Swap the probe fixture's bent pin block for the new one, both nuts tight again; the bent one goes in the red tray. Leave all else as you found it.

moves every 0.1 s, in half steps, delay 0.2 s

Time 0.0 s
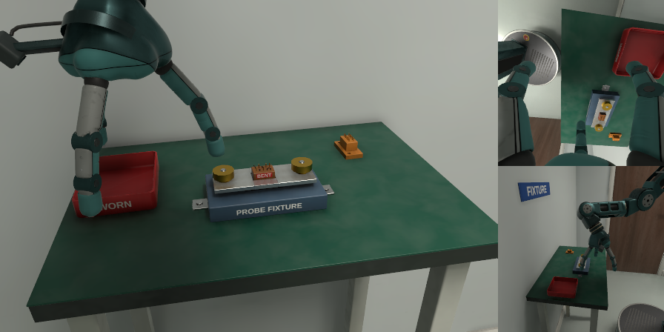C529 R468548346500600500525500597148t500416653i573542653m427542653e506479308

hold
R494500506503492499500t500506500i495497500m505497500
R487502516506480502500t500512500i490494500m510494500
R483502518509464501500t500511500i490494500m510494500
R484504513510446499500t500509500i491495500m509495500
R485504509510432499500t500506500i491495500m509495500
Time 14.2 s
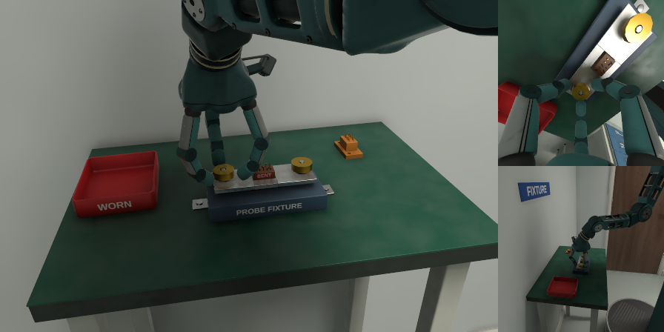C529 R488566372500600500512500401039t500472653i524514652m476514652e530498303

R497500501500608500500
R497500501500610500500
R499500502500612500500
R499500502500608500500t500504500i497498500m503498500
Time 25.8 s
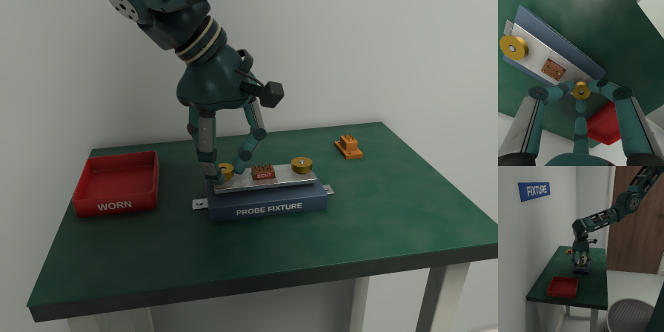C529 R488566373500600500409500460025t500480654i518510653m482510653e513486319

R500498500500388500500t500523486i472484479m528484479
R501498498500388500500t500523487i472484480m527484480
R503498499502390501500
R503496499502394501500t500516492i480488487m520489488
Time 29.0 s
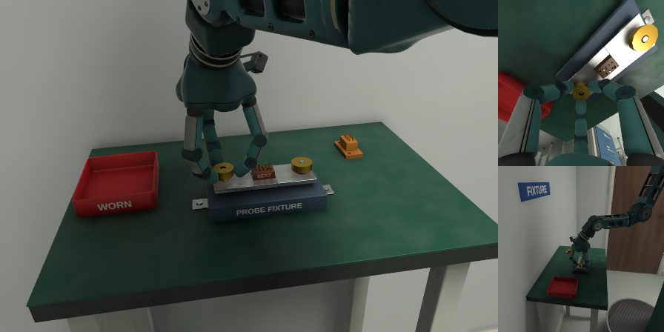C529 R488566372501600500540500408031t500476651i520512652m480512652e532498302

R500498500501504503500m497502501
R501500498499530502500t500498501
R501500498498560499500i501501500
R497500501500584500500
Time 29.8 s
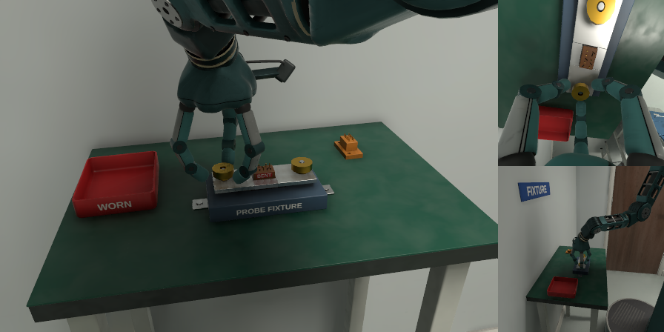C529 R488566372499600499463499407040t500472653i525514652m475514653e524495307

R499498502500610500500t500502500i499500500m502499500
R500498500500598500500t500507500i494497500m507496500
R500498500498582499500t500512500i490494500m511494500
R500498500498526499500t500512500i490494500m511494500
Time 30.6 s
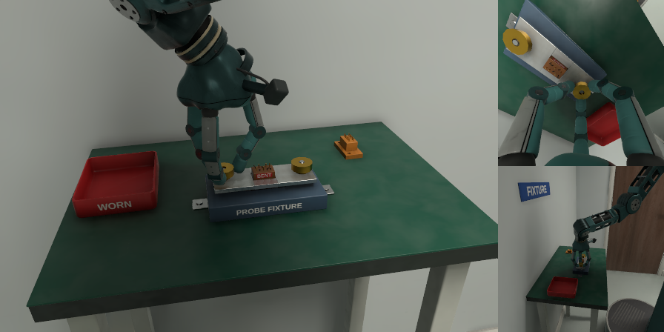C529 R488566373500600500409500458025t500479653i519511654m483510654e513485320

R501500498500386500500i469482477m530483477
R502498497502388501500
R502498497502390501500t500523488i472483480m527485481
R504498498502400501500t500511495i486492493m513493493
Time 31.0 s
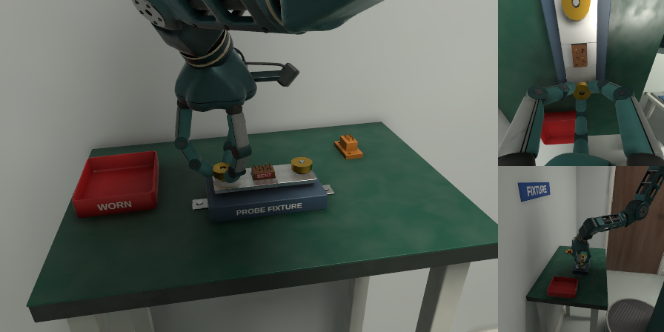C529 R488566373500600498468499405022t500481652i518510653m485509652e523494309

R504498498503414502500t500499500i500500501m500500501
R503498499503466502500i501500500m499500500
R503500499502530501500t500499500i501501500m499501500
R503500499500574500500t500499499i502501499m499501499
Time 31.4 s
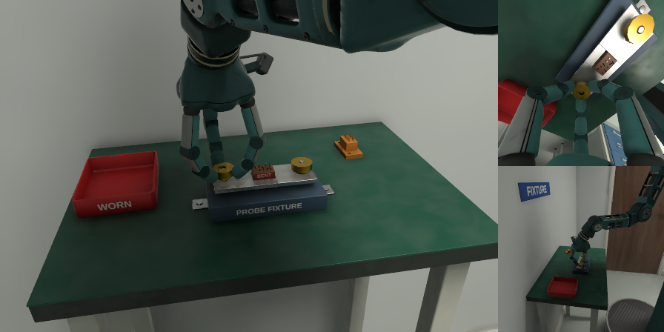C529 R488566372500600500530500405026t500479653i519511654m483510653e531498302

R502500501500594500500t500498499i503502499m498501499
R499500502500604500500t500494499i505503499m493504499
R497500501500610500500t500493500i504502500m492504499
R497498501500612500500t500496500m494503500
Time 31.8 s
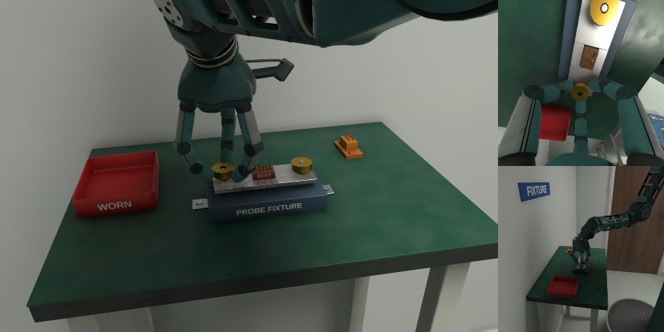C529 R488566372500600499467499406033t500475652i522513652m479512652e525496307

R499498502501610498500i500500501m499501500
R499498502501602498500t500506500i495497500m506497500
R499500502500588500500t500511501i490494500m509495501
R502500501500540500500t500511501i489493500m509495501
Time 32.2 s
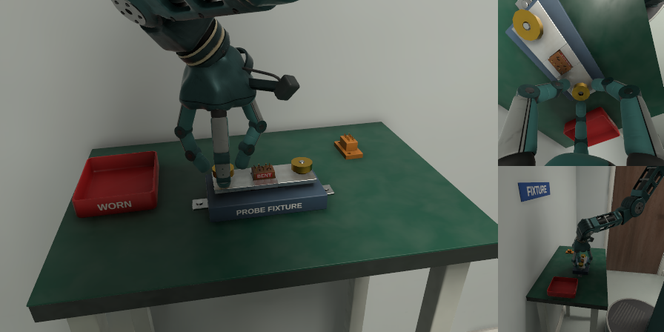C529 R488566372500600500409500459038t500473652i523513653m476514652e514487318

R500498500498474499500t500510500i495497500m510494500
R498500499499426502500t500505497i491495495m506496496
R498500499499400502500t500515491i479488486m517490488
R499500497500390500500t500523485i469482476m527485479
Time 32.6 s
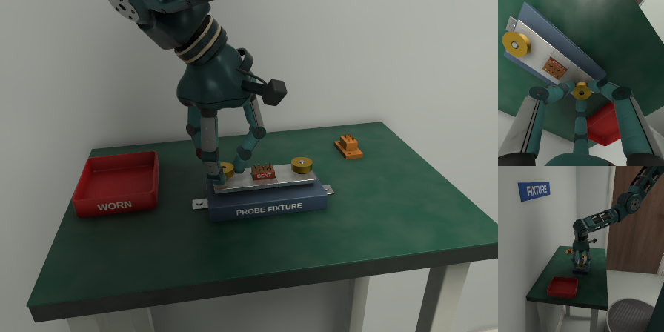C529 R488566373500600500412500453025t500480654i519511654m483510654e514487318

R501498498502388501500t500524485i469482476m528484479
R501498498502388501500i469482477m527485481
R501496498502390501500t500523487
R501496498502398501500t500512495i483490491m515492492
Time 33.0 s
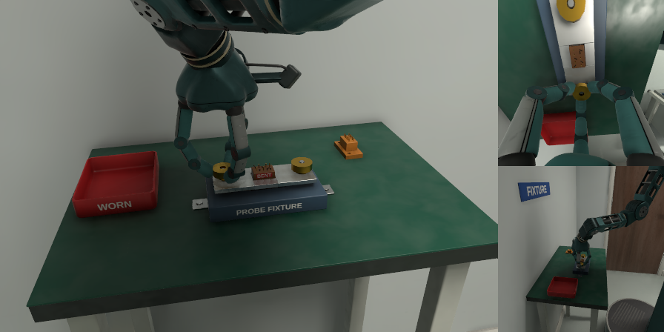C529 R488566373500600499474499404022t500481651i517510652m484509651e525496306

R501496498502410501500t500500501i500500501m501500500
R503496499t500499500i501500500m499500500
R503498499503518502500t500499499i501501499m499501499
R501500498502568501500t500499499i501501499m499501499
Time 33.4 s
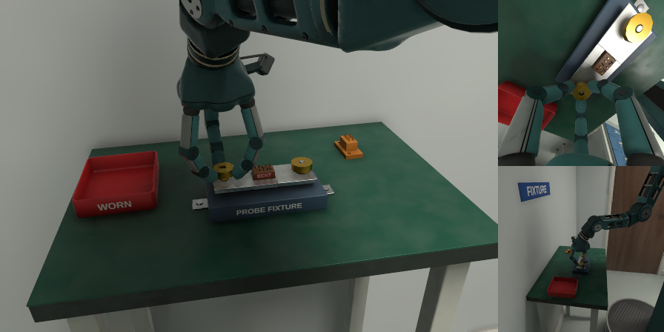C529 R488566372501600499532499405026t500479653i519511654m482510652e531498303

R500500500500592500500t500499499i502501499m499501499
R499498502500604500500t500495500i506503500m495503501
R499498502500608500500t500493500i505503500m495503501
R499498502500610500500t500496501
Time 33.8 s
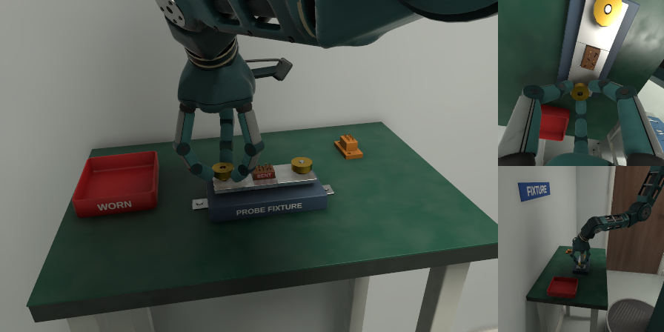C529 R489566372500600499470499405032t500476652i521512652m480512651e525496306

R497500501500612500500
R497500501501604498500t500505500i495497500m504498500
R499498502501590498500t500510500i490494500m509495500
R502498501500552500500t500512500i490494500m510494500
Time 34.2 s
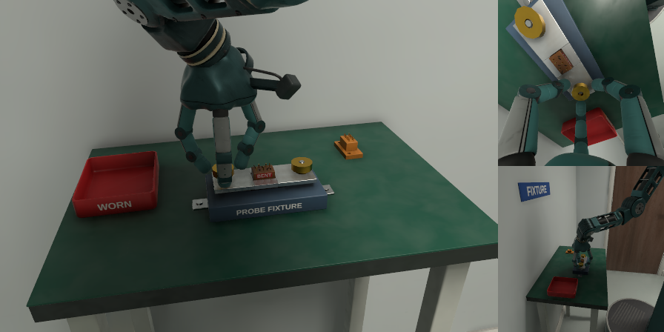C529 R488566372499600500414499448039t500472653i524514652m476514652e517490314

R500498500499488502500t500505499i497498499m503498499
R498500499499434502500t500509495i487493492m511494493
R499502497500404500500t500518489i476486483m522487484
R498500499500392500500t500524486i470483478m529484479
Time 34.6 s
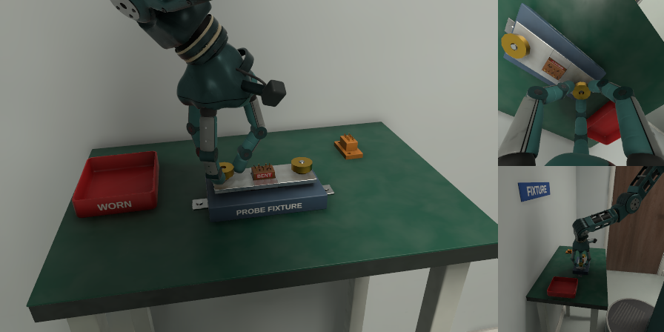C529 R488566373499600500407499464026t500479653i519511653m482510653e512485320

R501498498500386500500t500523487i471483480m527484481
R501496498502388501500
R501496498502390501500t500522488i471483480
R501496498502396501500t500513493i481489489m517490490
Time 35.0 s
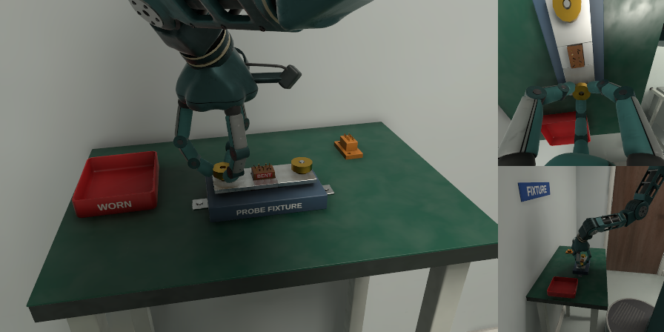C529 R488566373500600499470499405022t500481651i517510652m484509651e525495307

R503496499502408501500t500502499i496498499m503498499
R503496499503442502500t500499500i501500500m499500500
R502498501503504502500t500499500i501501500m499501500
R502498501500558500500t500499499i501501499m499501499
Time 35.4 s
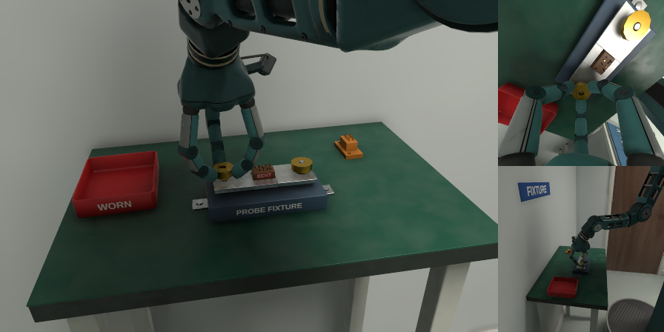C529 R488566372500600499531499405026t500479652i518511652m482510652e531498303

R500500500500590500500t500499499i502501499m499501499
R500500500500602500500t500496500i504503500m496503500
R497498501500608500500t500494501m495503501
R496498502500610500500t500496501i503502501m495503501
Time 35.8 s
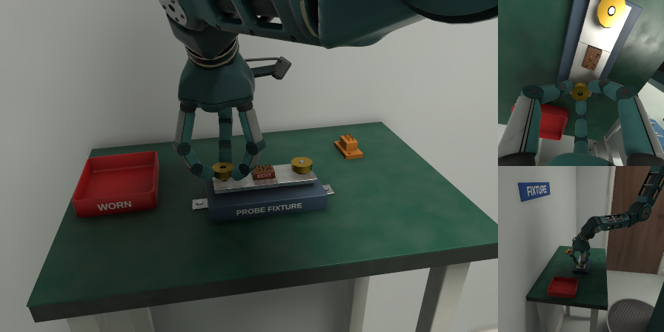C529 R488566372500600499484499401029t500477651i520512651m481511651e528497304

R499500502501612498500i502501501m497502501
R499500502501608498500t500503501i498499501m502499501
R499498502500594500500t500509500i492496500m508495500
R502498501500572500500t500512500i489494500m510494500
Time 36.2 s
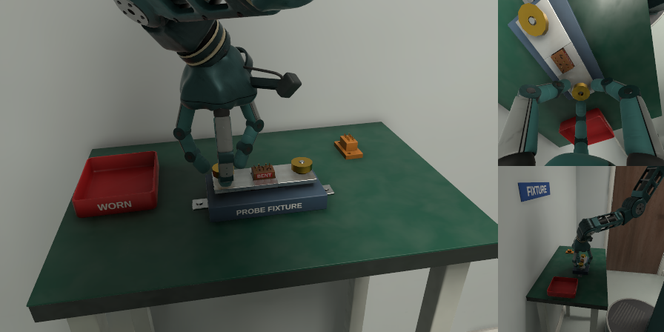C529 R488566372500600500412500453038t500473652i523514653m476514652e514488317

R503498499500538500500t500511500i490494500m510494500
R500500500500512500500t500506496i491495495m507496496
R498502499t500515490i479488485m518490487
Rt500522486i471483478m526485480
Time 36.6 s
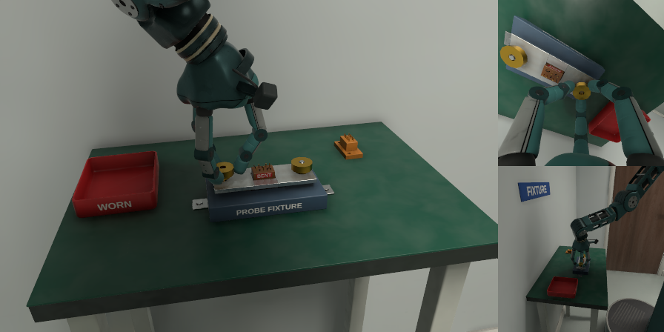C529 R489566373500600500401500486025t500480654i518511654m483510654e510482323

R500498500500490500500t500516491i479488486m519489487
R497496501500460500500t500517491i477487485m521488487
R498498499500430500500t500515492i479488487m518489489
R498498499499408502500t500516492m519489489
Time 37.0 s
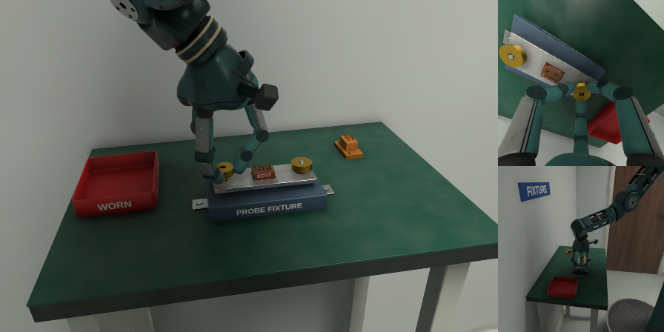C529 R488566373500600500404500473023t500480651i517510652m484509651e512484321

R498498499499394502500t500519490i475486484m522487486
R499498497502388501500t500521489i473484481m525486484
R499498497502388501500t500523488i471483479m526485482
R499496497502390501500
